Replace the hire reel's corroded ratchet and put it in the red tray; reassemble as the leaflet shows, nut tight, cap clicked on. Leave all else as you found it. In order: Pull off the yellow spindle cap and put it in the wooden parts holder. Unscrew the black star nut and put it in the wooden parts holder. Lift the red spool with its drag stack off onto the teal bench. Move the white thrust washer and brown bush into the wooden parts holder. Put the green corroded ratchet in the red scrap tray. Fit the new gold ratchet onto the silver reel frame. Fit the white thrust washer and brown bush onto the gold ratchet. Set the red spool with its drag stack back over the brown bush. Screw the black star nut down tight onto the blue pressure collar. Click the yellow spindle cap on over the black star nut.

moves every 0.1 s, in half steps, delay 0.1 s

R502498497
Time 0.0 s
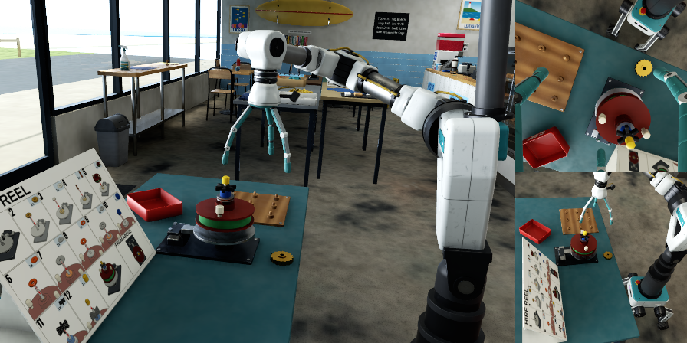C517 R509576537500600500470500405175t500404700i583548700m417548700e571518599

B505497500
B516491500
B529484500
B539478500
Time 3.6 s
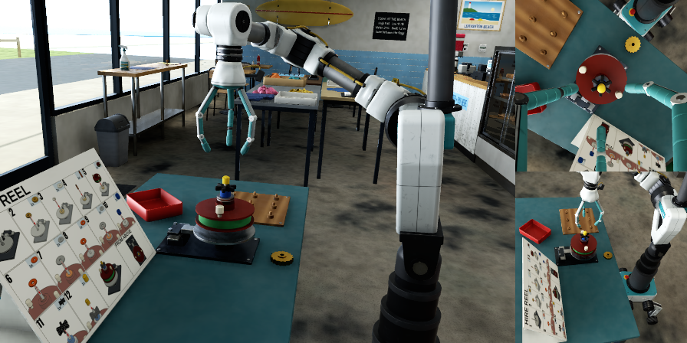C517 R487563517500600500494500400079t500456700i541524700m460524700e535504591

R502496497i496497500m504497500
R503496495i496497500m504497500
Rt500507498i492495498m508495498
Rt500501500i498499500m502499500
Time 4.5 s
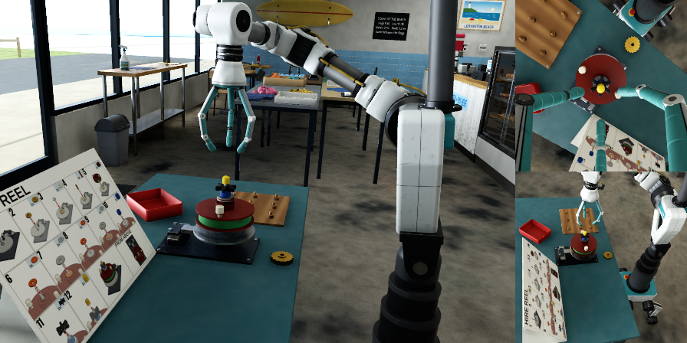C517 R487563517500600500494500400060t500464699i532518700m468518700e535504591

R500548497t500512500i489494500m511494500
R500564497t500503500i495497499m505497499
R500576497t500511497i486492495m514492495
R500576497t500502499i497499499m503499499
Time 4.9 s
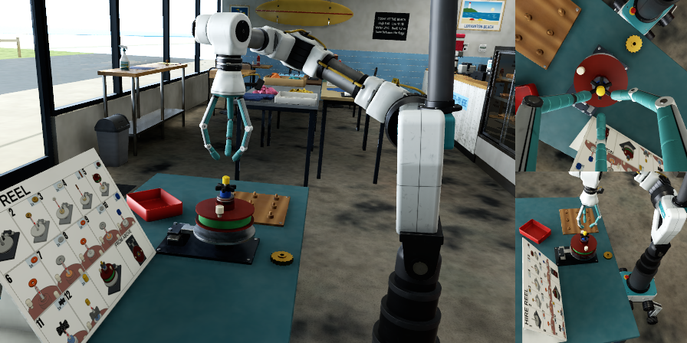C517 R487572517500600500494500400035t500475699i520512699m480512699e533509592

R502566497t500510498i489494497m511494497
R501548498t500497502i505503503m495503503
R502526497
Ri507504503m493504503
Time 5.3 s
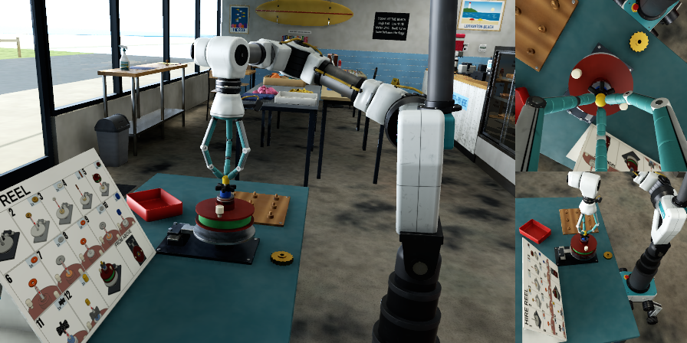C517 R487582517500600500494500400016t500484698i512507697m488507697e532513593

hold
Ri501500500m499500500
Rt500505500i494497500m506497500
Rt500511500i490494500m510494500
Rt500504499i494497498m506497498
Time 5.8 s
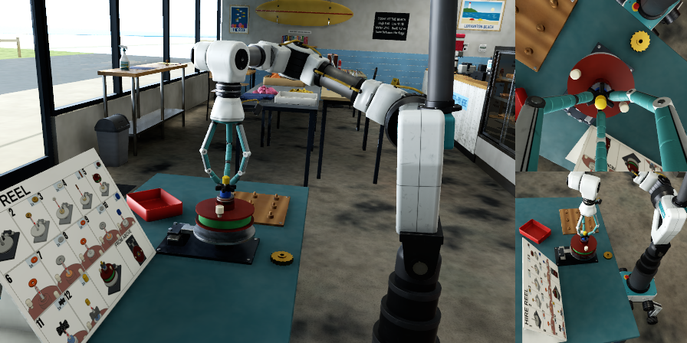C517 R487583517500600500494500400027t500480699i517510700m483510700e532514593

R501498498t500511496i485491494m515491494
Rt500520492i476486488m524486488
Rt500524491i471483486m528483486
hold
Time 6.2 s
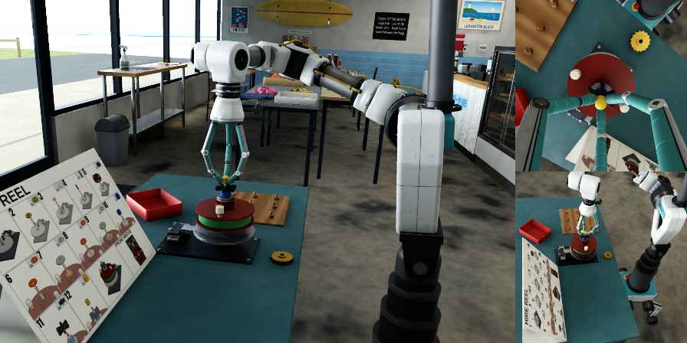C517 R487584517500600500494500400012t500487698i511507699m490506698e532514593

hold
Ri472483485
hold
R502494497
R502492497
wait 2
R502488497
R502484497
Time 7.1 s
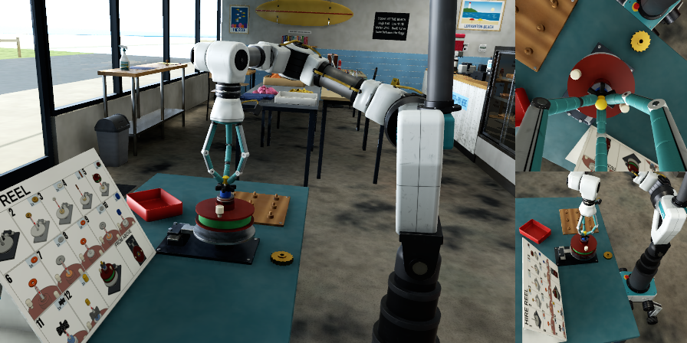C517 R487583517500600500494500400011t500488698i510507698m490506698e532514593

R502484497
R500482497i473482486m528486486
R501478498
R501478498
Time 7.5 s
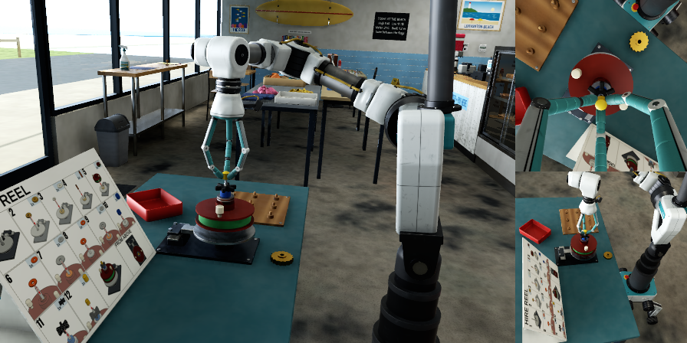C517 R487580517500600500494500400011t500488698i510507698m490505698e532513593

R502484497
hold
hold
hold
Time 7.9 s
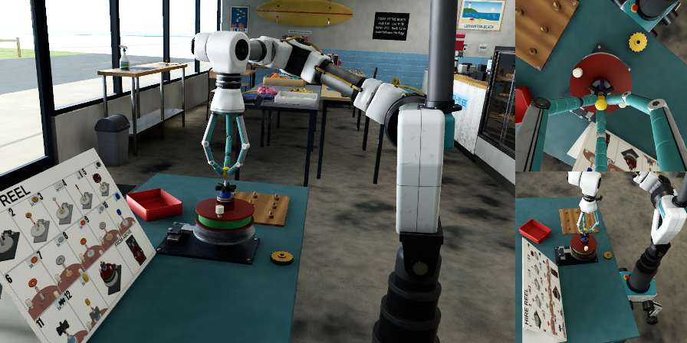C517 R487578517500600500494500400011t500488698i510507698m490506698e533511593

hold
Ri473481486m528486487
R501500498
R501502498
hold
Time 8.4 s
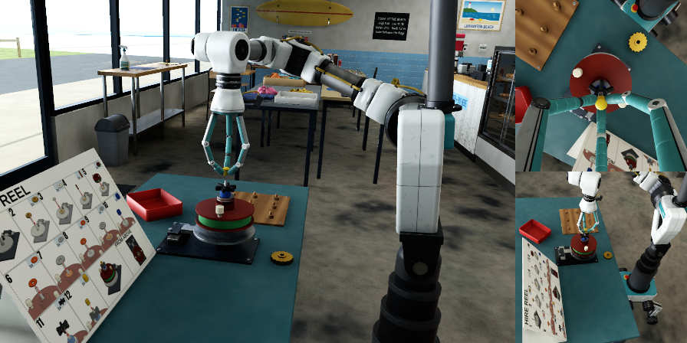C517 R487578517500600500494500400011t500488698i511506698m491506698e533511593

hold
hold
R502486501t500520492i475484488m524487489
R501476508500498500500t500516494i479486490m519489491
R504478529500494500500t500513495i482488492m516491493
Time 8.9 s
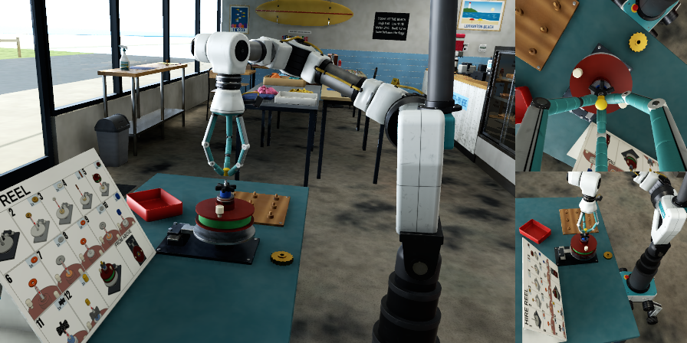C517 R487578517500600500494500400011t500488698i511506698m491506698e533511593

R508492555500490500500t500512496i484489493m514492494
R511516586501486498500t500510497i486490494m513493495
R513536607501484498500t500510497i487491495m512494496
R513550617501482498500t500509497i488491495m511494496
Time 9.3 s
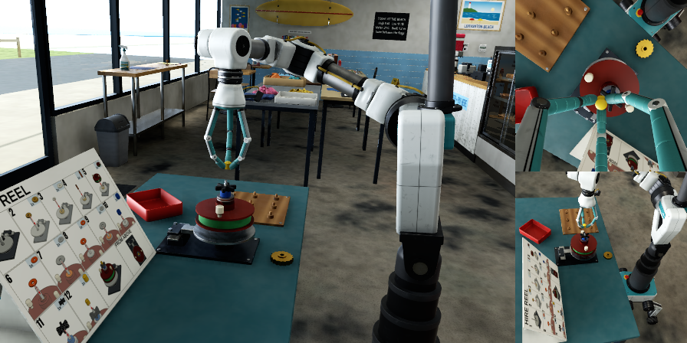C517 R488577525500600500499500400012t500487698i511506699m490506698e537512599

R514556620500480500500i488492495m510494496e566544583
R514558620502480501500t500508497i489492495e570544578
R514560620502480501500m509495496e572544572
R513564617502480501500t500508498e568544563
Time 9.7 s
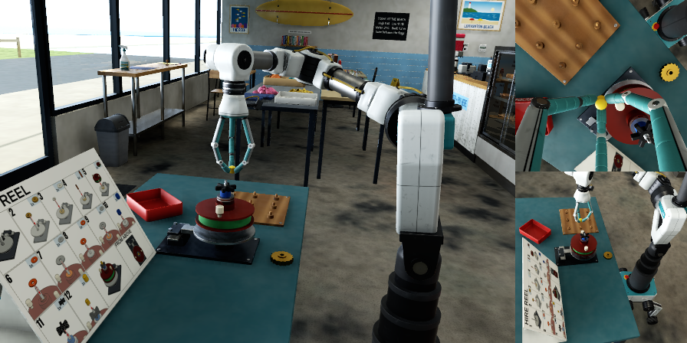C517 R490586547500600500511500401013t500487698i511506699m490506699e548520614

R513568614501480498500m509495497
R512576608501480498500
R512586601501482498500
R508598586502482501500
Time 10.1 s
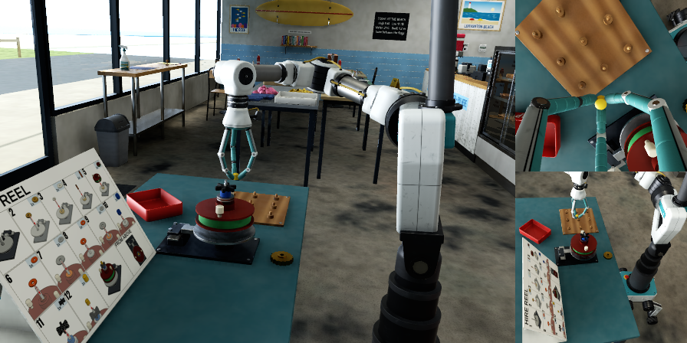C517 R492598567500600500523500403013t500486699i511506699m490506699e559527624

R508602569502482501500i490493496
R506596543502486501500
R504584522502490501500
R502566504m509495497
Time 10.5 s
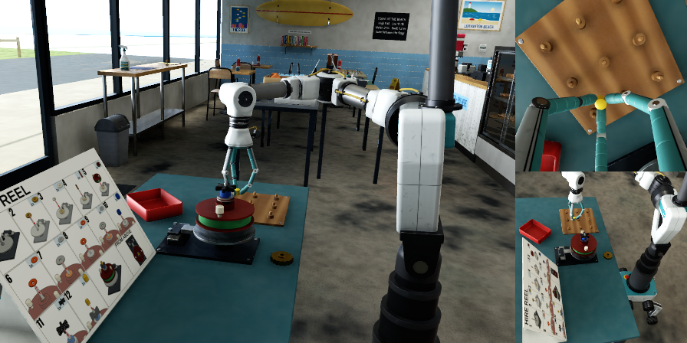C517 R493618581501600500534500406013t500486699i511506699m490506699e567538629

R501550498e499520502
R502530497e497508500
hold
hold
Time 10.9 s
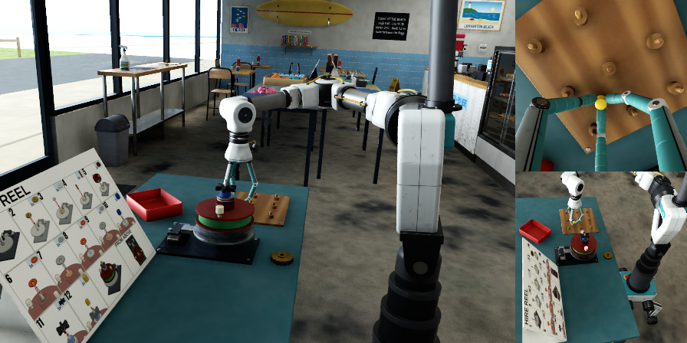C517 R493627582500600500535500406013t500486699i511506699m490506699e566540629

hold
hold
Rt500506498i492495497m506496498
Rt500502499i497498499m502499499
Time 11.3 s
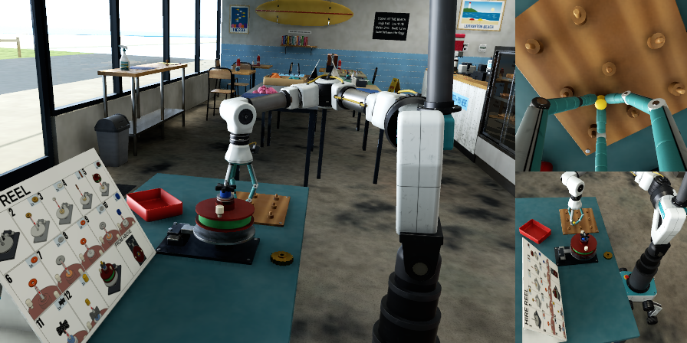C517 R493627582500600500535500406013t500486699i511506699m490506699e566540630

Rt500499500i501500500m500501500
Rt500499500i501500500m499501500
Rt500498500i502501500m499501500
Rt500498500i502501500m498501500
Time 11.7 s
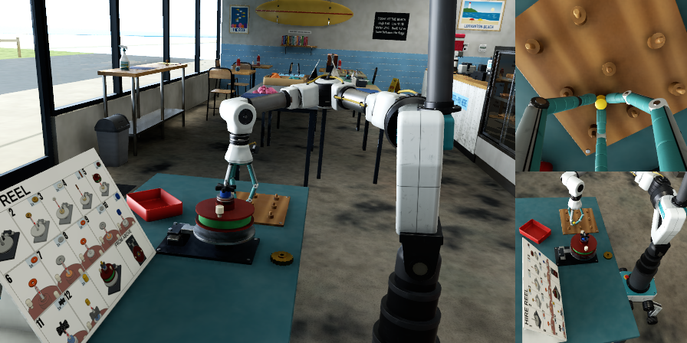C517 R493627582500600500535500406016t500485699i513507699m489507699e566540630

Rt500495500i504502500m494503500
Ri504502500
Ri503502500
Rm498501500
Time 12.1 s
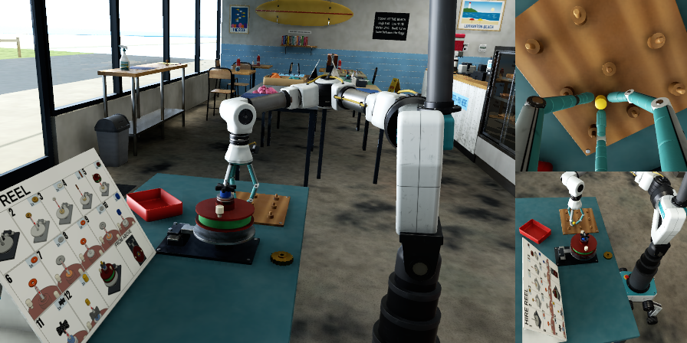C517 R493627582500600500535500406026t500480699i516509699m484510699e566540630

R501494498i501501500
R501480498
R500460497
R500430493
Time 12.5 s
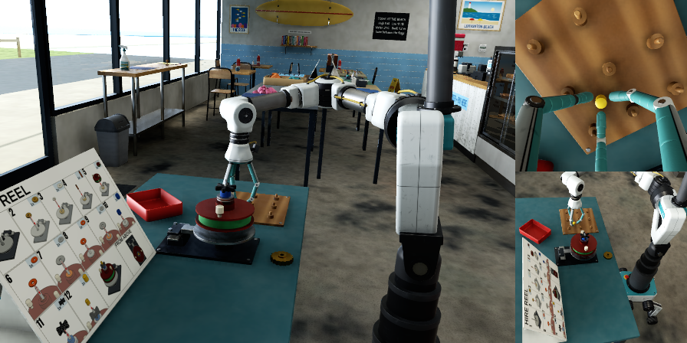C517 R493625582500600500535500406029t500479699i518510699m482511699e566539630

R499404487
R499384470
R497378452
R494384428e468446475
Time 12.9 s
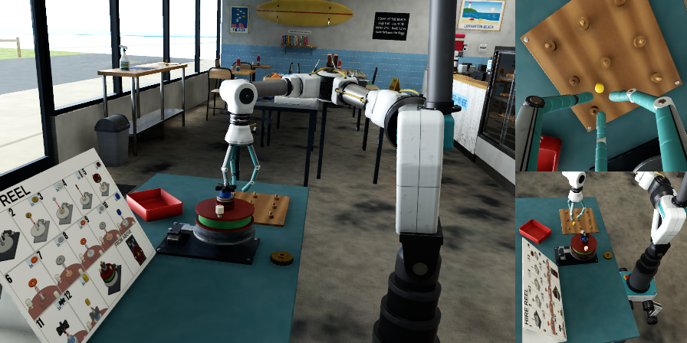C517 R492609579500600500535500406029t500479699i518511699m482511699e566534629

R493394409t500498500i501501500m499500500
R491408391
R491424381
R488438374
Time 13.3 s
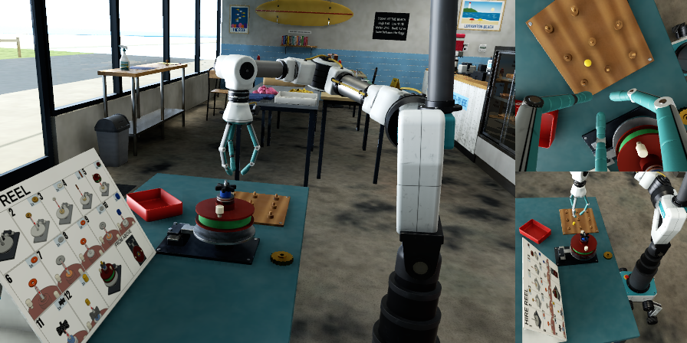C517 R491591563500600501535501406032t500477699i519511699m481511699e559525623

R489446370
R490452368
R489454365e432466423
R490460368e437466422
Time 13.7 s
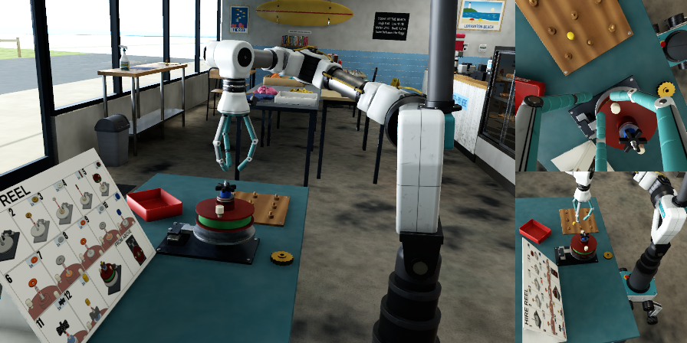C517 R489582541500600501535501406032t500477699i519511699m481511699e546518611

R491468374e443470421
R493488395
R495508421
R495530455
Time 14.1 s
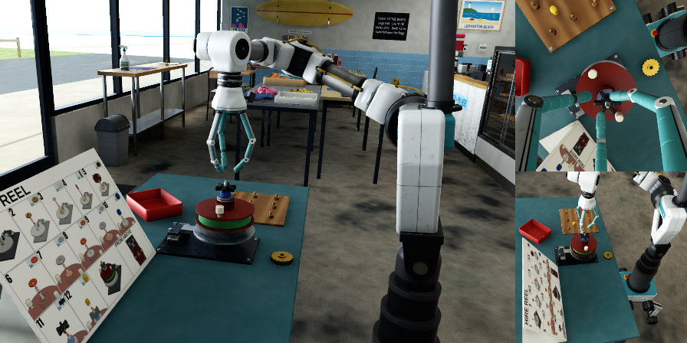C517 R487578519500600501535501406032t500477699i519511699m481511699e533512594

R499546480
R502552494
R502546497
R501530498
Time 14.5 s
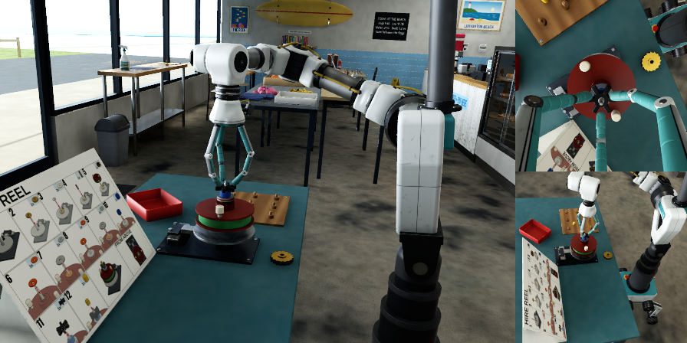C517 R487586517500600501535501406032t500477699i519511699m481511699e531515593

hold
hold
hold
R502498497500458500500
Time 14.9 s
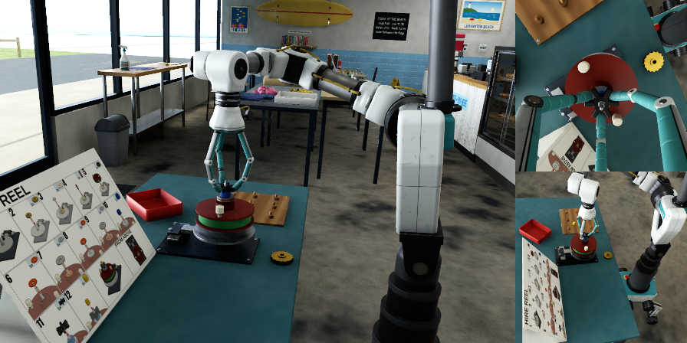C517 R487589517500600500535500406032t500477699i519511699m481511699e531517594

R502498497500416500500
R502498497500388500500
R500498497500380500500t500503500i497497499m505498499
R501498496500378500500t500508498i491493497m511495497
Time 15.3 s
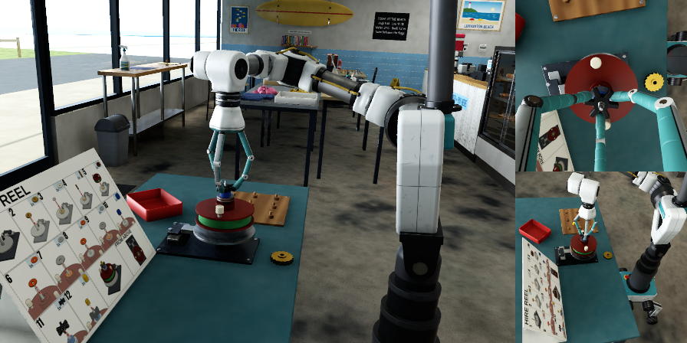C517 R487589517500600500574500433032t500477699i519512699m480510699e530519594

R502498497500384500500t500509497i488491496m513493496
R502498497500418500500t500500499i498497499m503500499
Rt500483501i515507501m486509501
Rt500472502i525514501m475515501
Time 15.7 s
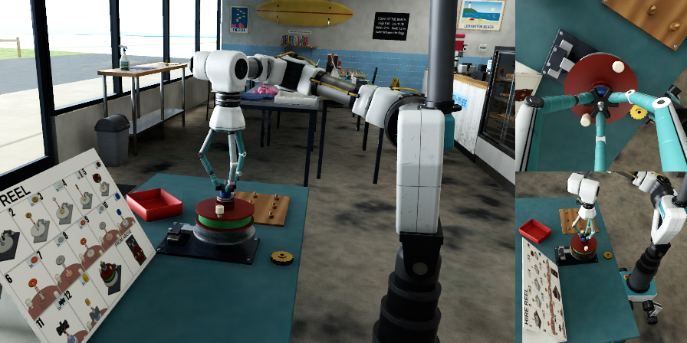C517 R487589517500600500599500487026t500480698i516510698m484509698e530523594

Rt500475501i526514501m475515501
Ri514508500m486508500
Rt500497500
hold
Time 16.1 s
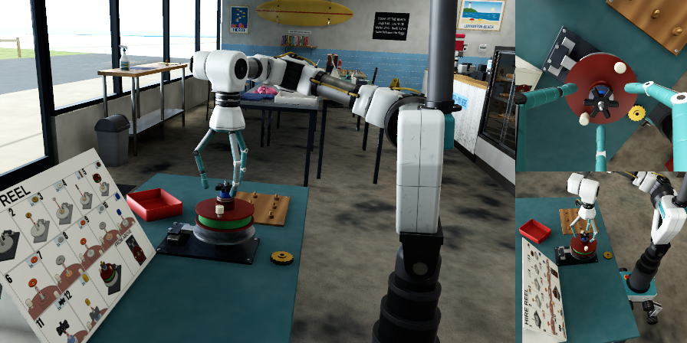C517 R487589517500600500599500490084t500451699i542524699m458524699e529523594

hold
R512498496
R525498496
R536496494e511492512
R536496494
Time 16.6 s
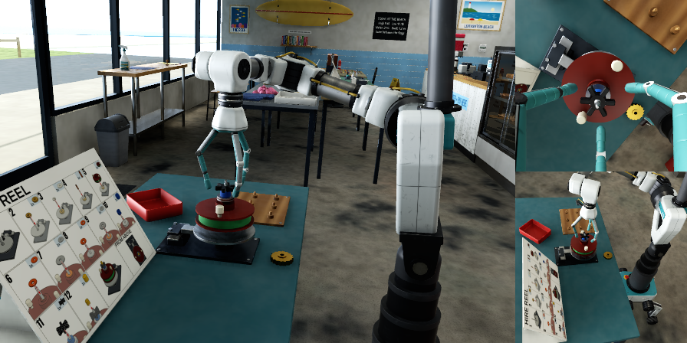C517 R489589517500600500599500490084t500452700i542524699m458524699e530523595

R527498490
R514500483
R507500476
R509498470
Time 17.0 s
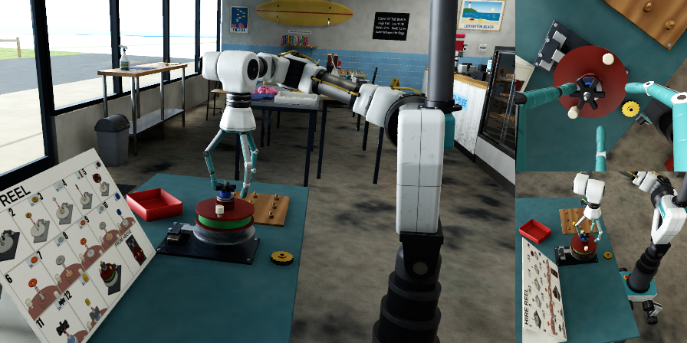C517 R493589515500600500599500489085t500451700i542524699m458524699e531522596

R519498467
R529498469
R540498477
R550496491t500502500
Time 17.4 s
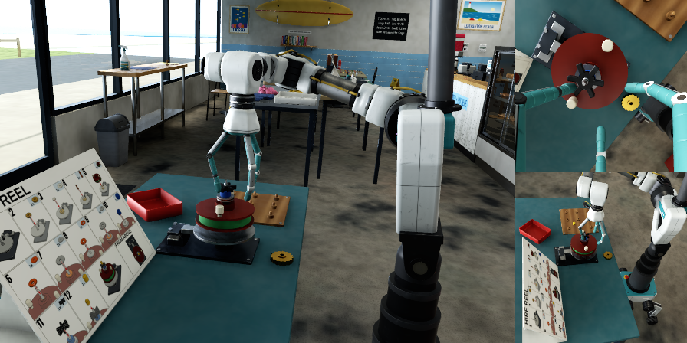C517 R497589510500600500599500489085t500450700i542524699m458524699e529521593

R550496508t500503500
R545496527t500504500
R530498541
R512498550t500504499
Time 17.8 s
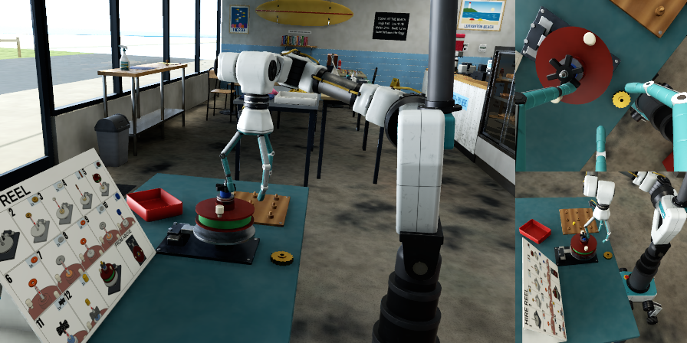C517 R504588512500600500599500490085t500451700i542524699m458524699e531521596

R490498549
R473498542500500500500
R457498526
R451498507t500497501
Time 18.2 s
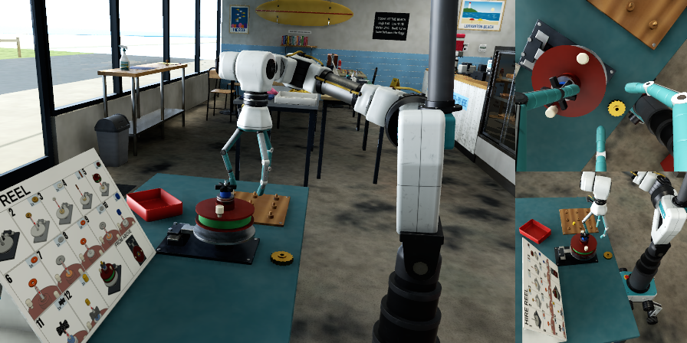C517 R503588521500600499599500490082t500456699i542524699m458524699e536522602

R450498484t500496501
R457498467t500494501
R473498452
R492498445t500496500
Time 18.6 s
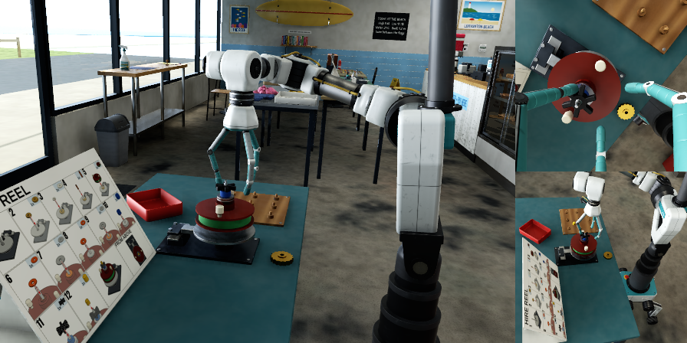C517 R494588519500600500599500490083t500453700i542524699m458524699e533523599

R513498446t500497500
R531496453
R546496469
R552496488t500502500
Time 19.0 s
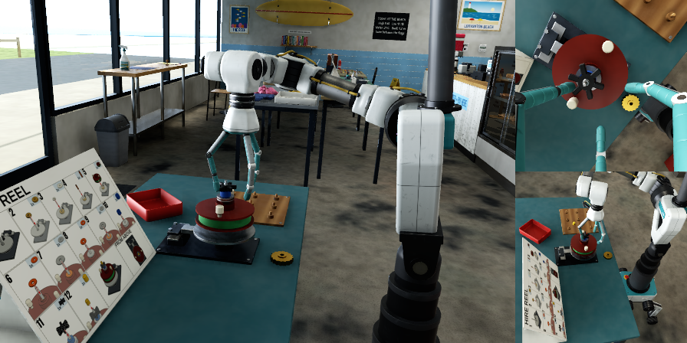C517 R496588510500600500599500490087t500448700i542524699m458524699e529522593

R552498510t500503500e520492527
R545498529t500504500e528498540
R529498542t500505500
R512498550t500505500
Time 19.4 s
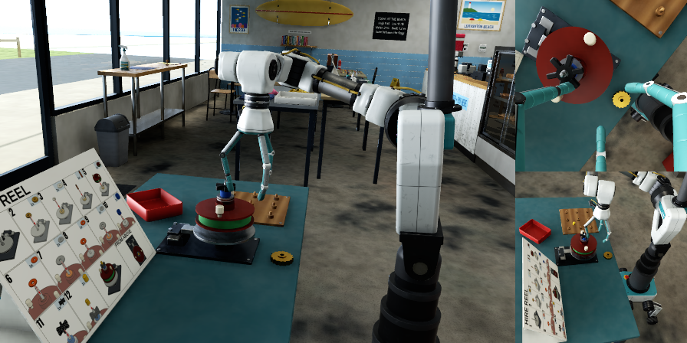C517 R504588512499600500600501490086t500449700i542524699m458524699e531520596

R490498549t500504499
R470498543
R456498525t500499500
R449498506
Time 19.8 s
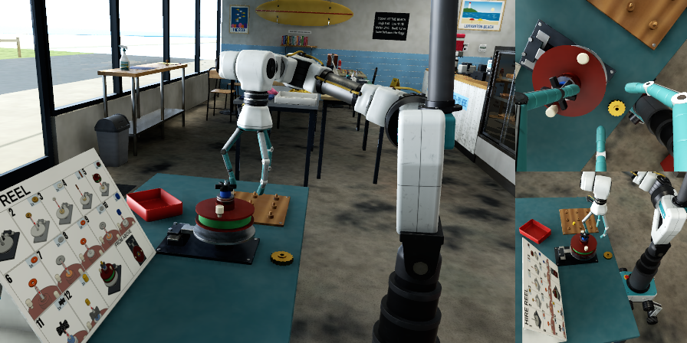C517 R502588521500600499600500490082t500456699i542524699m458524699e536522603

R451498483t500496501
R458498466t500495500
R474498450t500495500
R492498445t500496500
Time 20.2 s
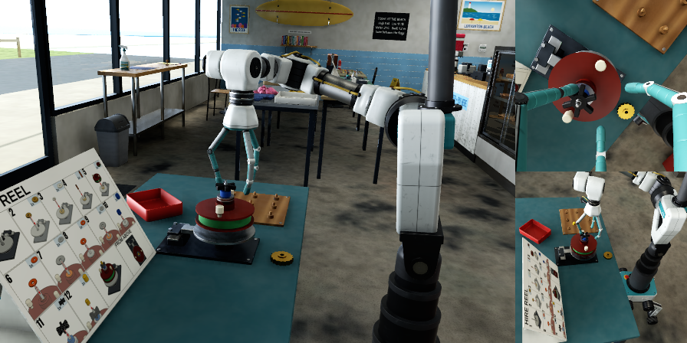C517 R494588519500600500599500490083t500453699i542524699m458524699e533522599

R515498447
R532496454
R548496470
R554496489
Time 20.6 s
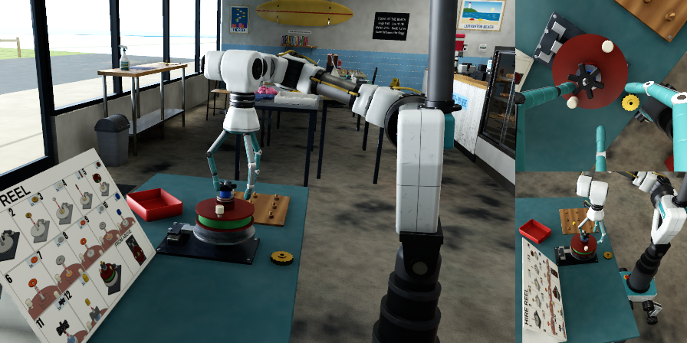C517 R497588510500600500599500490087t500448700i542524699m458524699e529522593

R552498512t500503500
R543498530t500504500
R528498544t500505500
R509498550t500505500
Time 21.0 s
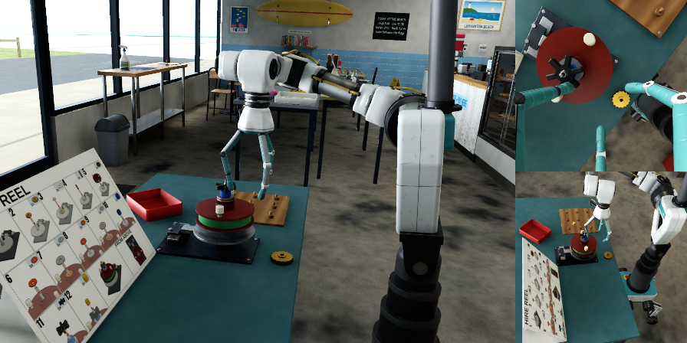C517 R504588513499600500600501490086t500449700i542524699m458524699e531521596

R488498548t500504500e526506536
R470498540e517504521
R457498523t500499500e504502505
R449498506t500497500
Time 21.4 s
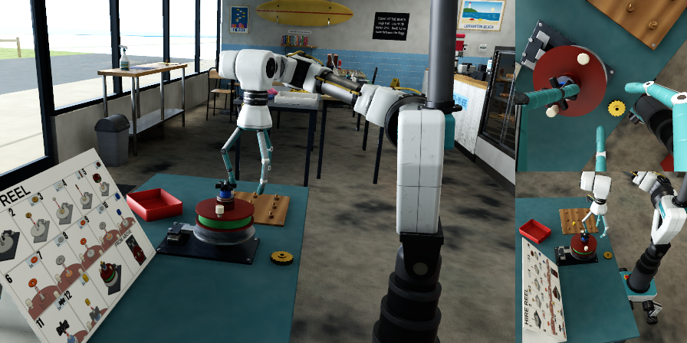C517 R502588521500600499600500490082t500456699i542524699m458524699e536522603

R451498483t500496500
R458498466t500495500
R474498450t500495500
R493496444t500496500
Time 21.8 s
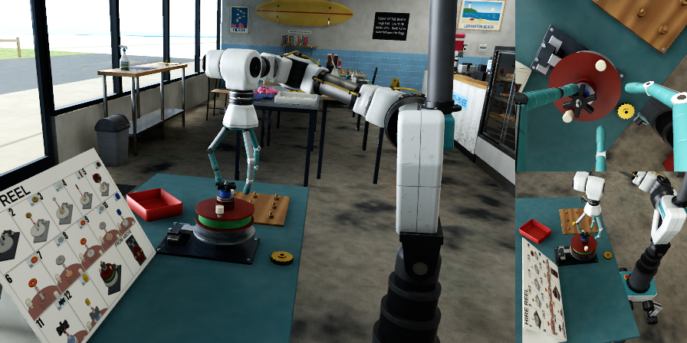C517 R494588519500600500599500490083t500454699i542524699m458524699e533522599

R515496447t500496500
R534496455
R548498473
R554498489t500502500
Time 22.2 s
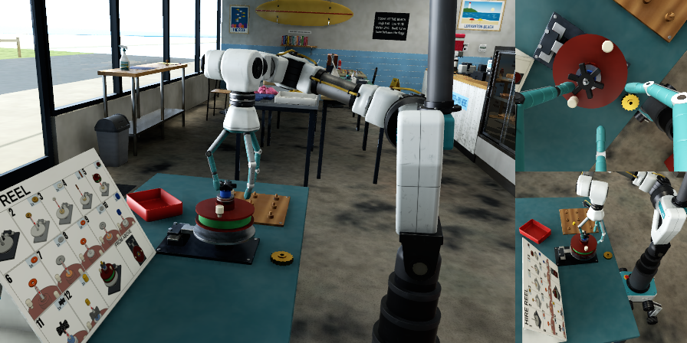C517 R497587510500600500599500490087t500447699i542524699m458524699e529521593

R551498511t500504500
R544498528t500506500
R528498544
R509498553t500506500
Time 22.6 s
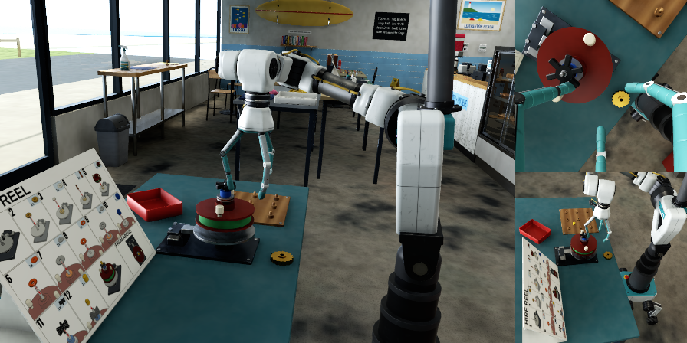C517 R505587513499600500600501490086t500449699i542524699m458524699e531521596

R487498550
R469498541
R455498522
R449500503t500497501
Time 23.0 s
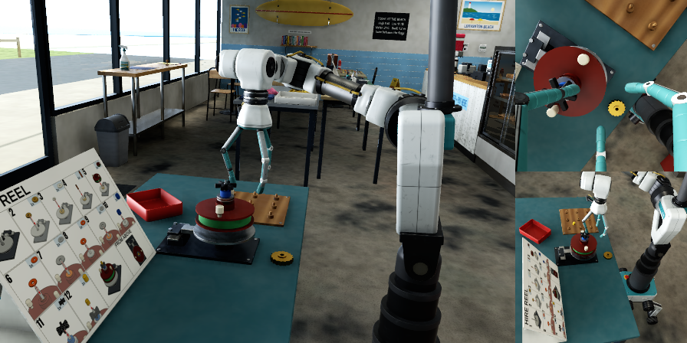C517 R502587521500600499600500490081t500456699i542524699m458524699e536522603

R453500484t500496501
R461500472t500494500
R476498468t500495500
R489498470t500498500
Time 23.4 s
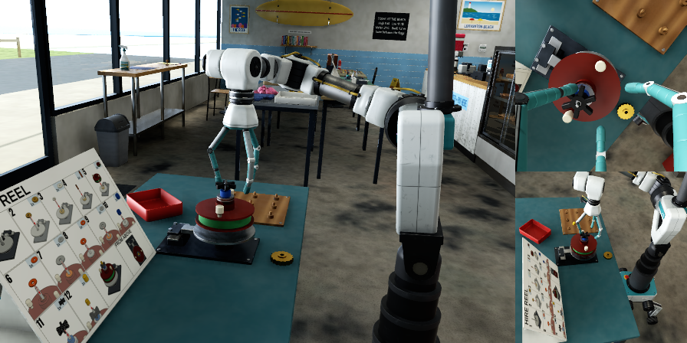C517 R494587519500600500599500490084t500452700i542524699m458524699e533523599

R497498481
Rt500501500
hold
R502498497
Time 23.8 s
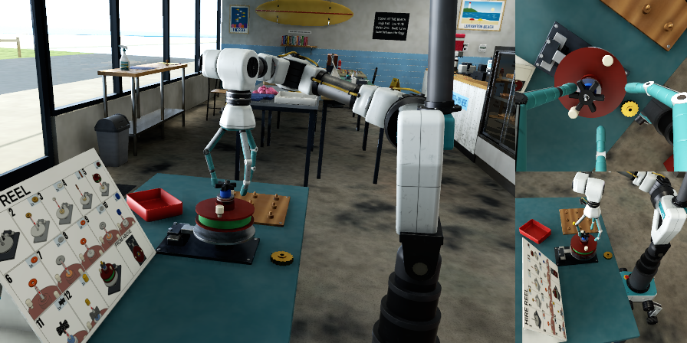C517 R493587516500600500599500490085t500451700i542524699m458524699e531523596

hold
R500498497
R491498499500504500500
R480498501500510500500e497494493
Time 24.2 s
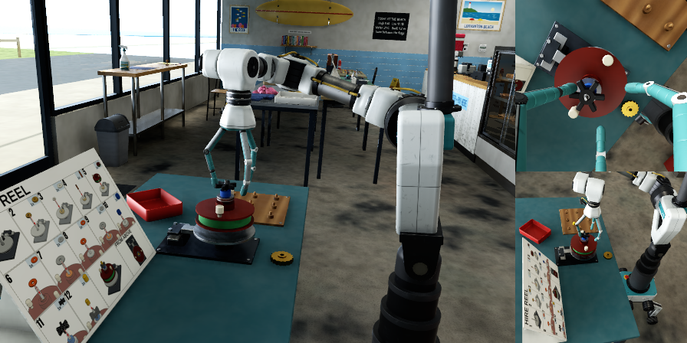C517 R493587516500600500599500490085t500451700i542524699m458524699e531523596

R470498501500514500500
R466496500500514500500
R476498500
hold
